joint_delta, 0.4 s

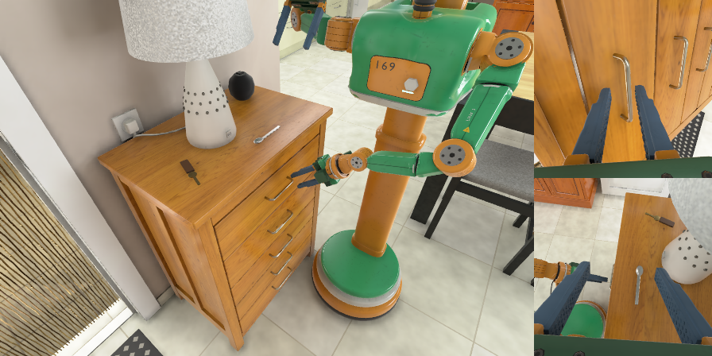R joints 102 123 -13 138 -38 105 33, 179 -265 505, 68 5 -73, 5 -100 -2, 80. L joints 42 5 -100 82 -150 24 -79, 254 -187 125, 10 -77 -63, -1 64 -77, 29. Torso joints 806. Camera 831 182 736, -57 -49 -66, -62 78 -5

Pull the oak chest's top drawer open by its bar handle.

R501500499500500500499500 L493484494469501485494500
